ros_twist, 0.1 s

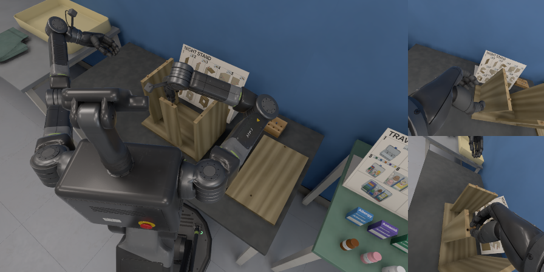R 397 -38 364, 0 0 -100, 87 50 0, 1, tips 15 39 124, 24 54 126, 6 54 126, -10 41 65, -21 39 58. L 619 269 396, -29 -76 -58, -95 17 25, 44, tips 15 -17 124, 21 -77 126, 4 -76 125, -13 -77 122, -28 -79 109. Base. Camera -237 -235 1050, 56 6 -83, 11 -99 0

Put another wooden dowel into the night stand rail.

right_twist: {linear: {x: 0.000, y: 0.001, z: -0.010}, angular: {x: 0.08, y: 0.02, z: 0.00}}
right_gripper: {position: 0.000}
right_thumb: {thumb_x: 0.000, thumb_y: 0.000, thumb_z: 0.000}
right_index: {index_x: 0.000, index_y: 0.000, index_z: 0.000}
right_middle: {middle_x: 0.000, middle_y: 0.000, middle_z: 0.000}
right_ring: {ring_x: 0.000, ring_y: 0.000, ring_z: 0.000}
right_little: {little_x: 0.000, little_y: 0.000, little_z: 0.000}
left_twist: {linear: {x: 0.000, y: 0.000, z: 0.000}, angular: {x: 0.00, y: 0.00, z: 0.00}}
left_gripper: {position: 0.044}
left_thumb: {thumb_x: 0.000, thumb_y: 0.000, thumb_z: 0.000}
left_index: {index_x: 0.000, index_y: 0.000, index_z: 0.000}
left_middle: {middle_x: 0.000, middle_y: 0.000, middle_z: 0.000}
left_ring: {ring_x: 0.000, ring_y: 0.000, ring_z: 0.000}
left_little: {little_x: 0.000, little_y: 0.000, little_z: 0.000}
cmd_vel: {linear: {x: 0.000, y: 0.000}, angular: {z: 0.00}}
